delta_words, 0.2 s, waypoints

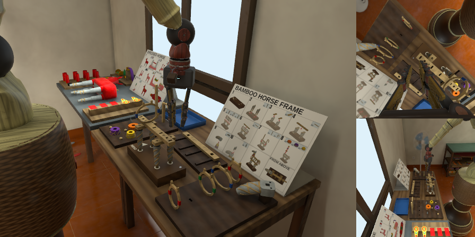R 7 365 783, -1 100 1, -97 -1 22, 22. Base. Camera 1320, 1 42 91, 100 -2 0

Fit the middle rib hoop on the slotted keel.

R right 20 down 14 near 22 ccw 10 B500500500
